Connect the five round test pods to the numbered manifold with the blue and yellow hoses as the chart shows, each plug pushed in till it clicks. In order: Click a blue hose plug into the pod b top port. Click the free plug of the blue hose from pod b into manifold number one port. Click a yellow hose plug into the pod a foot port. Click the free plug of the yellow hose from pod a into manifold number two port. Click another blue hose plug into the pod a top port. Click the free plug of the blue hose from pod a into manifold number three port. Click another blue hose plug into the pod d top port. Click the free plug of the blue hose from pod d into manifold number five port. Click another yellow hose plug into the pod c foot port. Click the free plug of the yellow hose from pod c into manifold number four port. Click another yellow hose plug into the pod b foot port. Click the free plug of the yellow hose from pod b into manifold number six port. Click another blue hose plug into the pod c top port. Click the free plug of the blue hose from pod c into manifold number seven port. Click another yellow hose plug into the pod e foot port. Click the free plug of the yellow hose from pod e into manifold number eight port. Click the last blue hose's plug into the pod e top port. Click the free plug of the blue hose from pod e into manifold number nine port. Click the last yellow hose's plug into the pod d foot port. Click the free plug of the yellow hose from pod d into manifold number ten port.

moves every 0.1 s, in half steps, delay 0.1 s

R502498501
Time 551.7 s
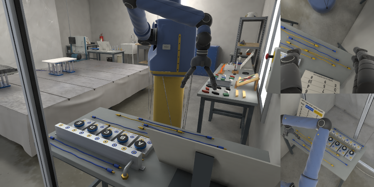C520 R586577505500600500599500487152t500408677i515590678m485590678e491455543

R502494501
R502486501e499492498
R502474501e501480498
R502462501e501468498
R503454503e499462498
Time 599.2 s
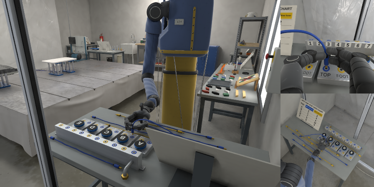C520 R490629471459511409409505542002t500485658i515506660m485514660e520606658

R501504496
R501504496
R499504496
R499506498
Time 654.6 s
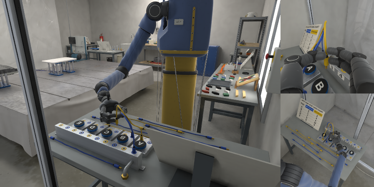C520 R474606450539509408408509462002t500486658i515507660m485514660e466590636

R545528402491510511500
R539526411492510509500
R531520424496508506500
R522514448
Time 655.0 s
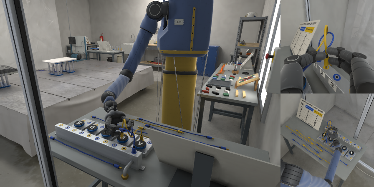C520 R481612431533505406406501467002t500486658i515507660m485514660e475593620

R516506465501502502500
R507502483
hold
hold
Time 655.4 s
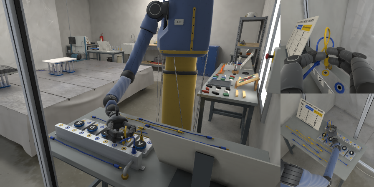C520 R483614426533505406405500467002t500486658i515507660m485514660e477592615

R504496501
R503498503499500498500
R498508511496502493500
R496516518494502489500
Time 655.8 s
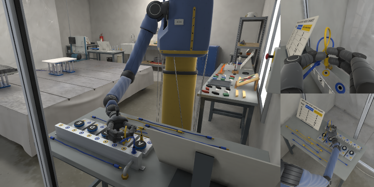C520 R483614427532504405405502468002t500486658i515507661m485514660e478593616

R500516513495500491500
R503508501
R504504494
R504504494
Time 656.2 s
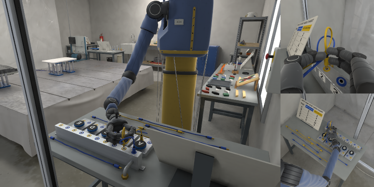C520 R482617428532500405405505468002t500486658i515507661m485514660e480594615

R505504496
R503504497
R502504499
R501504502e492494494
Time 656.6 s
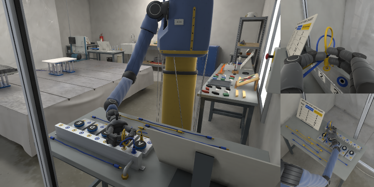C520 R482619427532500405405505468002t500486658i515507661m485514660e480594614

hold
hold
hold
R504506505
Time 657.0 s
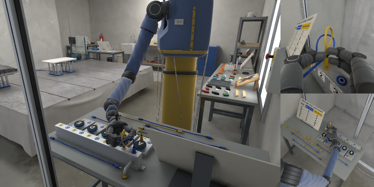C520 R482619427532500405405505468002t500486658i515507661m485514660e479593614

R502510506
R503514503
R504514501
R503514503
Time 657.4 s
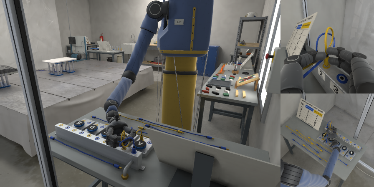C520 R482620427532500405405505468002t500486658i515507661m485514660e480593614

R503518508
R502522506
R503524503i500497498
R503524503
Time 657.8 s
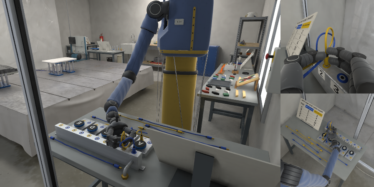C520 R482621427532499405405505468002t500485659i515506660m485513660e480593613

hold
R503514503
R504506505
R504502505
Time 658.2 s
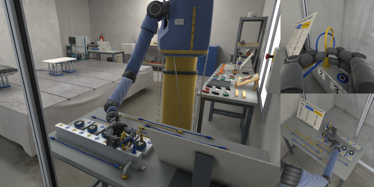C520 R482621427532500405405505468002t500485658i515506660m485513660e480593613

hold
R504504505
R504506505
hold
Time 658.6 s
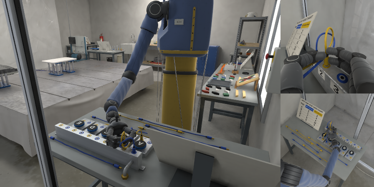C520 R482621427532500405405505468002t500485658i515506660m485513660e480593614

R503508503
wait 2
R502504506
R500502506
R499506509
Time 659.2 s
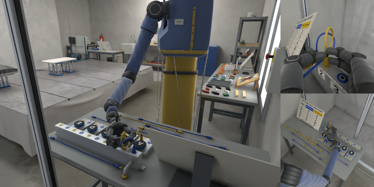C520 R482621427532500405405505468002t500485659i515506660m485513660e480593614

R499510511
R501514510
R503516508
R503518503i500497499m500497499
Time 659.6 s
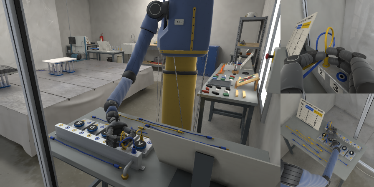C520 R482621428532500405405505468002t500485659i515506660m485513660e480593614

R504518499t500505498
R505512496t500505497i500496498
R505510496t500506497m500496498
R505512496
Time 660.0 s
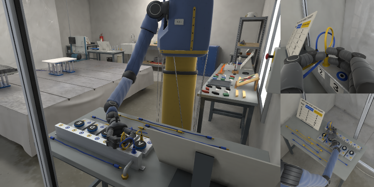C520 R482622427532500405405505468001t500485659i515506660m485513660e480593613

R504514499t500507497i500495497
R503516503m500495498
R503518508t500508496
R503520508i500494497
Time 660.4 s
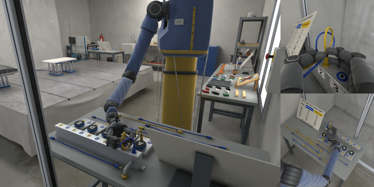C520 R482622427532500405405505468001t500485659i515505660m485513659e480593613

R503522508t500509495i500494496m500494497
R504524505m500493497
R503522503i500494496
R503516503
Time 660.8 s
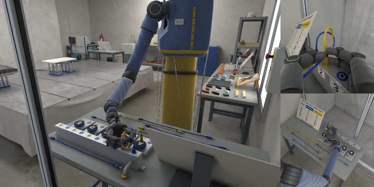C520 R482622427532499405405505468001t500485659i515505660m485513660e480593613

R503508503
R503506503
R503504503
hold
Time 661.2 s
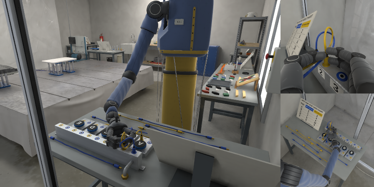C520 R482622427532500405405506468001t500486659i515505660m485513660e480593613

hold
R503502503t500508496i500496497m500495498
R504500505t500501498i500504499m500501499
R502500506t500493500i500514500m500507500
R502500506t500490500i500516500m500509500
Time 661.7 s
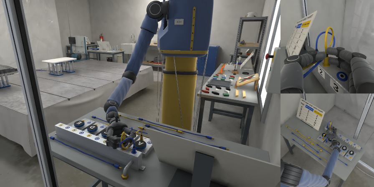C520 R482622427532500405405505468005t500485658i515509659m485514659e480593614

R501500508t500489501i500514501m500509501
R501498510t500492500
R495494523t500495500i500503500m500502500
R489490537501500502500
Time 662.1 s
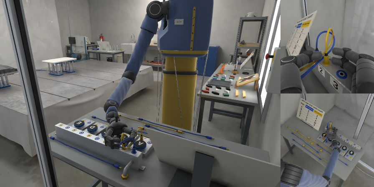C520 R481622429532501405405505468026t500474658i515523660m485523660e480594616

R482486559504502507500
R475482574508506512500e472500579
R473480575513510519500t500500501
R471482569517512526500t500501500
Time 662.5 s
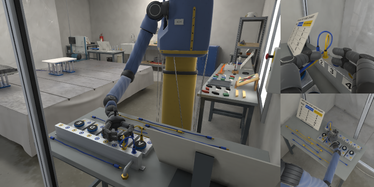C520 R476619442528509404404499472027t500473659i515523660m485523660e475594632

R475482563519514530500t500502500
R474480561519514532500t500503499
R481478568519514532500t500502500
R484476571519514530500
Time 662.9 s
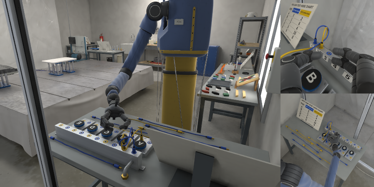C520 R470616456514527405404481480025t500475659i515523660m485523660e470592647

R490474575519512532500e474482568
R492470577519512532500e473478564
R501470578519512532500e481480561
R515470582520510533500e490484558
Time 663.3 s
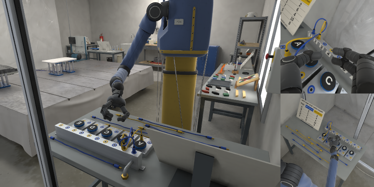C520 R468611472498541409409463485025t500476659i515523660m485523660e465588661

R535470579522508533500e498492549
R553472575523508530500e508498537
R570474563524506528500
R584478554528502526500
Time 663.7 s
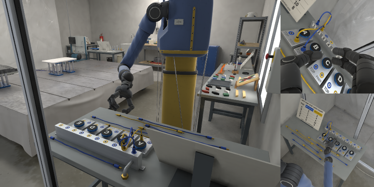C520 R476606488484553417418446481025t500476659i515523660m485523660e466587670

R591482545531500523500
R594486540534498520500e500510451
R591492537537494515500e484504436
R584500535539492510500e487504431
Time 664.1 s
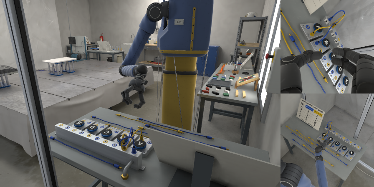C520 R494604497477568430427441467025t500476659i515523660m485523660e466589662

R578504531540490505500
R572508526539488504500e617562458
R572520524540488499500e660576469
R564528520537488498500e648562464
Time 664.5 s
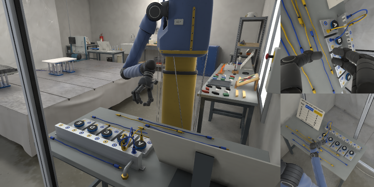C520 R508607504480584449432451446025t500476659i515523660m485523660e479596652

R549540515539488495500e648554464
R535548509538486493500
R525552504537484492500
R520554502535484492500
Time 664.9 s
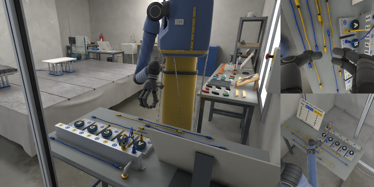C520 R515617507488595471437470429025t500476659i515523660m485523660e509605645

R515554501535484492500
R511554501535484490500
R508554499532484489500
R506554500528484488500
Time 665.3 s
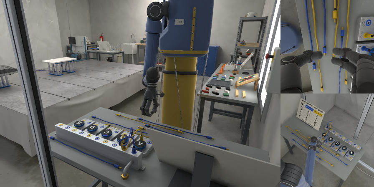C520 R518629508497600493445493417025t500476659i515523660m485523660e524607635

R504542499516490492500
R503528501506496498500
R503512501
hold
